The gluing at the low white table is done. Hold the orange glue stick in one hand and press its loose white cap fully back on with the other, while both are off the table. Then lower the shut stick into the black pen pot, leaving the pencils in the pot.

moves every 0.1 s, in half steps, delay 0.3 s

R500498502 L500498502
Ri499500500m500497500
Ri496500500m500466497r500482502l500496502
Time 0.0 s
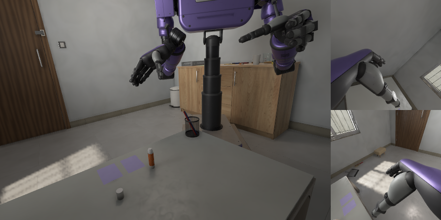C517 R475525492479577440411510544168t526482716i537682718m507683719r478684713l451681680e507529623 L599484413408526470469503595168t526518716i537318718m507317719r478316713l451319680e721525557

Ri493500499m501423474r501428488l503461511
Ri492500499m503408433r503399448l510407492
Ri494501499m503437427r504418408l513397443
Rm503476451r504465428l508439421
Ri499500500m501495482r501494468l502486442
Rm500499490l500501479
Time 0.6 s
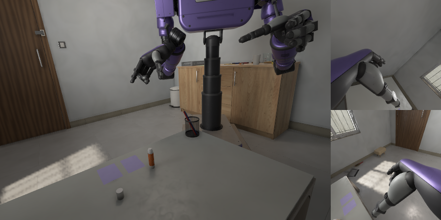C517 R475525492480577440411511544124t526481716i527682717m510581655r481575655l460581666e508529623 L599484413408526470469503595168t526518716i537318718m507317719r478316713l451319680e721525557

Rm500500492r500500496l501500496
Rl501500497
Rr500500496 Li499500500m500504500
Rr500500497 Li496500500m500534495r500523502l501506503
Rr500501497l500501498 Li493500499m501582469r500568488l504547512
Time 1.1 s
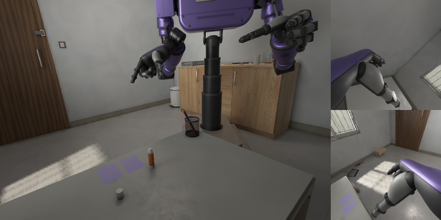C517 R475525491479577440411510544122t526481716i527683717m511576630r482569620l463566608e508529623 L599484413408526470469503595168t526518716i537318718m507317719r478316713l451319680e721525557

Li492500499m503593428r503604442l511596488
Rr500501498 Li494499499m504560423r505581414l512600437
Lm503520450r503534425l506555421
Rl501501499 Li499500500m501502484r501504464
Lm500500495l500497479
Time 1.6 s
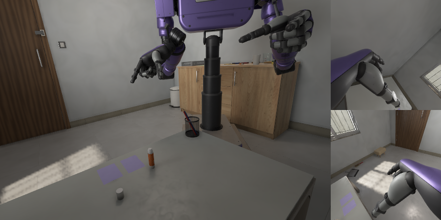C517 R475525491479577440411510544122t526481716i527683717m511576630r483570616l463568605e508529623 L599484413408526470470503595123t526519716i527318717m510421649r481426654l461422662e721525557

Lr500500496l500498493
Rt500502501i500493502 Lt500498500i500507502l501498495
R499500496497494503500t500510501i500483502 L494502501t500490501i500517502
R497502486493488506500t500514502i500483502 L483506498500502498500t500486501i500517501
R493504477492480508500t500513501i500488500 L470512496499504496500t500485501i500512500
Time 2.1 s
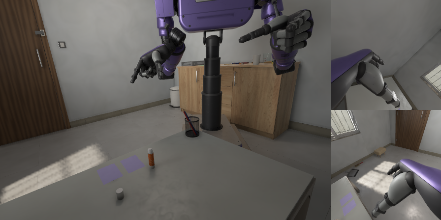C517 R475525491479577440411510544121t526481716i527681718m511576630r483570616l463569604e507529623 L599484413408526470469503595120t526518716i527319718m511423630r482430616l462432606e721525557

R491506469488472511500i500489500 L462516494501504496500t500486500i500512500
R491506467485468514500i500489500 L457520493501504496500t500487500i500513500
R491506467485468514500t500505499i500489500 L457520493501502496500t500487500i500512500
R491504467484466512500t500511500i500489500 L459520493501502496500t500487500i500513500
R490504465482466512500t500511500i500489500 L459518491501504494500t500489500i500513500
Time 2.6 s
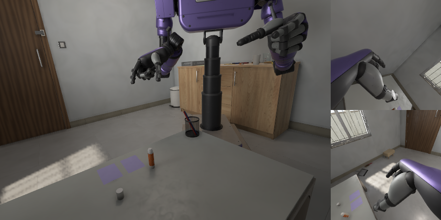C517 R473526482487569429402504522091t527498718i527654720m511576630r483570616l463569604e493524634 L590489411408529473473504596081t527493717i527348719m511423630r482430616l463431605e716526552

R491506467482468512500t500510500i500489500 L459518491501504494500t500489500i500512500e479494453
R491506467485468514500t500510500i500488500 L457520493501504496500t500490500i500512500
R488504466485468514500t500510500i500488500 L459520493501504496500t500490500i500512500
R486504464484468512500t500510500i500488500 L457518493501504494500t500490500i500505500
R488506464484468512500t500510500i500494500 L459518493503502493500t500490500i500504500
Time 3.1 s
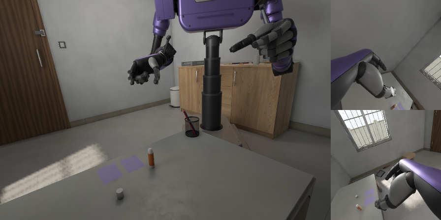C517 R472527472501559420400493494067t527513718i527637720m511576630r483570616l463569604e467513646 L579495409408533477476504597055t527476718i527366719m511423630r482430616l463431605e710526546

R488504464485468514500t500511500i500496500 L459520493503502493500t500501500i500501500
R486504464485468514500t499511500i499498500 L457518493501504496500t500494499i500512498m500500497r500499497l501500497e483490453
R486504464487470513500t499511500 L459520491501504496500t499496500i499502500m500501500r500499500l500501500e501482440
R486504464487470513500t500504499i500494499 L461520490501504494500t500489499i500506499m500500499r500500499l500500499e497482443
R487502462487470513500t501501500i500499500 L459518493t500498501i499496501m500500501r500500501l500500501e483486453
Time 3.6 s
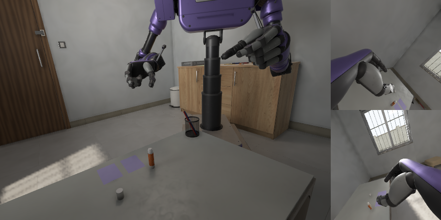C517 R469528459522548415410477464043t526532718i527626720m511576629r483570616l463569604e444499648 L566502406409538481481503598037t527464717i527379718m511424628r482430614l463431603e704525538

R485504462486470511500t500503500 L457518493501504496500m500499501r500500501e485484450
R485504462486470511500 L457520493501504494500l501500501e493478442
R487502472488478511500 L470514495t500501500m500500501e498480447
R491500486493490506500 L483508498e494488466
R494498493495496503500 L490504500500502498500e491492477
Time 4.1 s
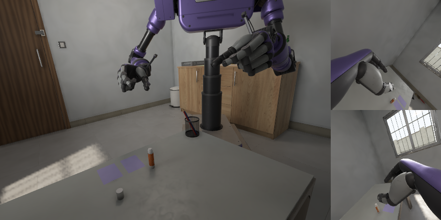C517 R468529448540542419426462444037t526538718i527625720m511576629r483570616l463569604e437495645 L555508404410542485485504599036t526461718i526375720m511424629r482430615l462432604e702521527

R496496491495496503500 L490500500e487490478
R495502489497494503500 L489504498502502498500
R497500488497494503500 L490504500
R496502491495494503500 L490504500
R495504489495492503500e613576458 L486506501500500498500
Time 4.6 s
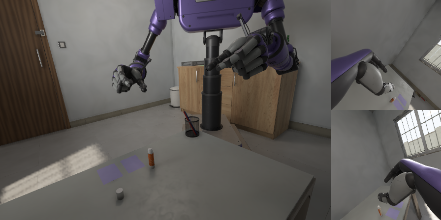C517 R467529444547540421435456438036t526538718i527625720m511576629r483570616l463569604e448504643 L551510403411543486486504599036t526461718i526375720m511424630r482430615l463432605e701520523

R493508485493488506500e601566438 L481508498499502496500
R491506479491486506500e566548428 L478510495
R492502475491486506500e536534422 L476508495502502498500
R493502469490482509500e515530404 L470514496501502496500
R489504459488476511500e491520387 L460518495501504496500
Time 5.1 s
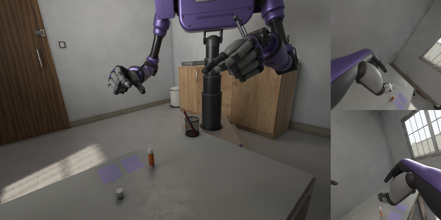C517 R466530439555538426446448433036t526539718i527625720m511576629r483570616l463569604e474520634 L546513402412545488488504599036t526461718i526375720m511424630r482430615l463432605e698519521

R485504454489472513500e462508379 L455522492501504496500
R487500454489470513500e444496379 L459518491501502496500
R488498449499480513500 L460518495501502494500
R488500439511492512500 L459516493499504494500
R489500433523506511500 L459518491501504494500
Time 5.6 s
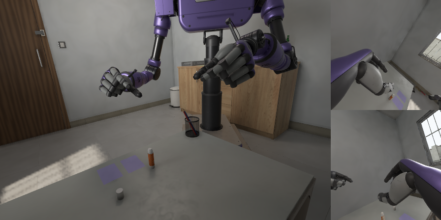C517 R465530429568535436468436430036t526539718i527625720m511576629r483570616l463569604e472524607 L537518400413548491491502600036t526461718i526375720m511424630r482430615l463432605e690517515

R492498428531516509500 L459518491501502496500
R491496434529520510500 L464516494499502496500
R490496445523520511500 L469512497499502496500
R491496451521520510500 L474510496
R494494454519520510500e433452460 L474512496501500496500e471480474
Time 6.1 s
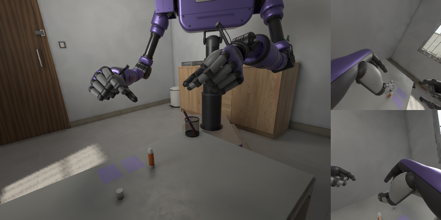C517 R462532409564553445471451418036t526539718i527625720m511576629r483570616l463569604e452516595 L524525397415553495496503600036t526461718i526375720m511424630r482430615l463432605e682513509

R494494454516518509500e461468447 L472512496
R496494454516516509500 L474510496499502496500
R496496448521516510500 L472514496501502496500
R494494438523518509500 L468512493501502496500
R492494428525518511500 L462516494501502496500
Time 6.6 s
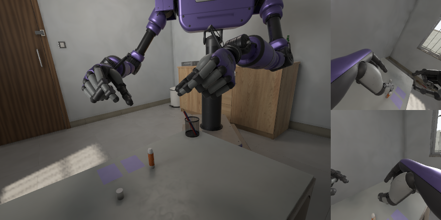C517 R460533397555566449463464414036t526539718i527625720m511576629r483570616l463569604e438506586 L517528396417555498498502600036t526461718i526375720m511424630r482430615l463432605e676510505

R492496422527520512500 L459518493501502496500
R494494419529522512500 L459520493499502494500e459466464
R494494419530522514500 L459518493499502494500e466456450
R492494422528520514500 L463516492501502494500e470450447
R494494430523518513500 L466514493501502496500e470448449
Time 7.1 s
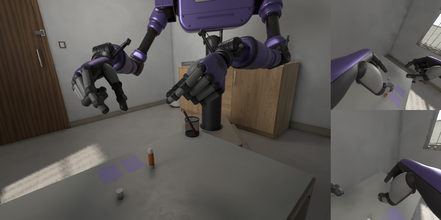C517 R457535375543582463450487414036t526539718i527625720m511576629r483570616l463569604e449506557 L505534393419559501502501600036t526461718i526375720m511424630r482430615l463432605e667505499

R496494446517514511500 L474510496499502496500e474454457
R497494462512512509500 L483508498499502496500e477462464
R497494478506508507500 L490504500e482472473
R500494490499504506500
hold
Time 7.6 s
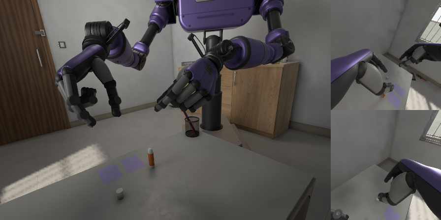C517 R455536361535591476441502419036t526539718i527625720m511576629r483570616l463569604e457494529 L498538391421561503505500600036t526461718i526375720m511424630r482430615l463432605e662495489

hold
hold
hold
L499498504
R499494504 L499496506
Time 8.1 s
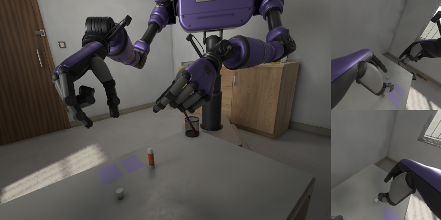C517 R455536360532592476440500420036t526539718i527625720m511576629r483570616l463569604e458493527 L498539391421561503504500600036t526461718i526375720m511424630r482430615l463432605e662495488

L500496508
L499498506
hold
hold
hold
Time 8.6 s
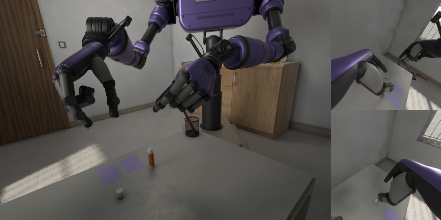C517 R455535360532592476440500420036t526539718i527625720m511576629r483570616l463569604e458493528 L498538392421561503504501600036t526461718i526375720m511424630r482430615l463432605e662495488

R501502504 L501502504e481496498
R501512504e520506479 L501512504e472516513
R500524502e523522476 L499524504e468536522
R502536502e521534477 L501536504e466550524
R500544502e520538479 L501546504e465556526
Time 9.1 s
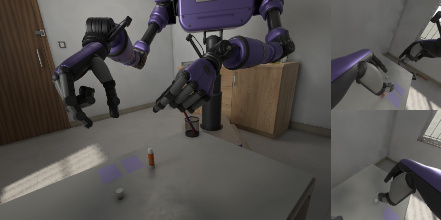C517 R455537360532592476440500420036t526539718i527625720m511576629r483570616l463569604e459495528 L497540392421562504505500600036t526461718i526375720m511424630r482430615l463432605e661497490

R503550503e520540479 L498550502500498502500e463554527
R501548504e518538480 L500548502e468550520
R500542502e514536480 L500542502e473546514
R500534502e511532477 L501534504e477542509
R500534502500500500500e511532477 L499534504e477540507
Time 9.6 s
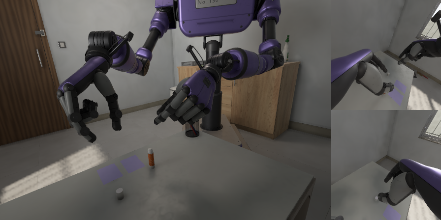C517 R455551360532592476440500420036t526539718i527625720m511576629r483570616l463569604e462508527 L498554392421562505505499600036t526461718i526375720m511424630r482430615l463432605e655513498

R500534502e511534477 L498534502e477540505
R500540502e510536479 L498540502e478540503
R500536502e510536479 L502538502e480540502
R500536502e510536479 L501538504e480540502
R502536502e510536479 L499536504e480540501
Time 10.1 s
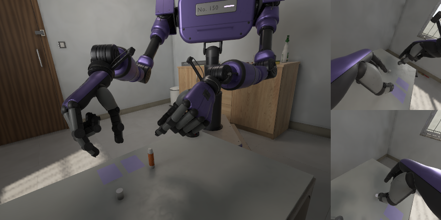C517 R455561360532592476440500420036t526539718i527625720m511576629r483570616l463569604e463520527 L497564392421562504505499600036t526461718i526375720m511424630r482430615l463432605e652527502

R502538502e510536479 L499536504e480540501
R500538502e510536479 L500538502e480540501
R500536502e508536480 L500538500e480538501
R498536502e508536480 L500536502e480538501
R498538502e508536482 L500534502e480538501
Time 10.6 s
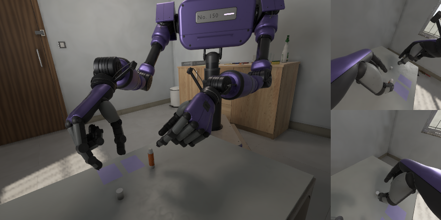C517 R455572360532592476440500420036t526539718i527625720m511576629r483570616l463569604e464533526 L498575392421562504505499600036t526461718i526375720m511424630r482430615l463432605e649541506

R500534502e508536480 L500534502e480538501
R500534500e510538479 L500534500e478538503
R500532500e510538479 L500534502e477540505
R502526500e510538479 L498526502e475538506
R502514500e509532477 L498516500e474532504
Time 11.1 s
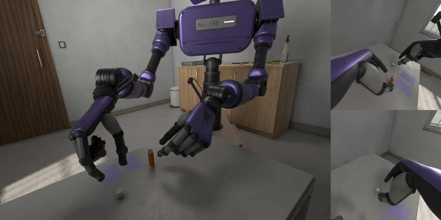C517 R455582360532592476440500420036t526539718i527625720m511576629r483570616l463569604e465546525 L498585392421562504505499600036t526461718i526375720m511424630r482430615l463432605e645554509

Re510514479 Le476514503
R500494500500500500500
hold
hold
hold
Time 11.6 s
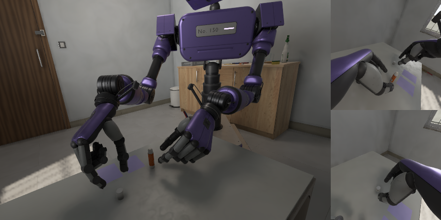C517 R455586360532591475440500420036t526539718i527625720m511576629r483570616l463569604e467554524 L497589392421561504505500600036t526461718i526375720m511424630r482430615l463432605e640562513

R502504502t500504500i499498500 L498502500t500497500i500501500
R508516492t500508500i499494500 L483508498498500500500t500493500i500506500e496484472
R514536482i499493500 L466522495t500493500e494474456
R520550481t500506500i500493500 L460534495500500498500t500493500i500506500e491470451
R519546483498502500500t500505500i500492499 L462528496t500494500i500506500e489470453
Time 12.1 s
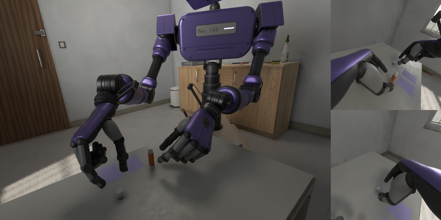C517 R455587359532591476440500420031t526543718i526623720m511576629r483570616l463569604e467553523 L496590391421561504505500600032t526458718i526376720m511424630r482430615l463432605e640561511

R514534491t500505500i500492499 L471520500t500495500i500506500e490472463
R511524493t500504500i501493500 L482514502t500495500i500506500e490476474
R506512499t500504500i501495500m499501501 L492506502t500496500i500506500
Rt500504500i501495500 Lt500496500i500506500
Rt500505500i501494500 Lt500495500i500507500
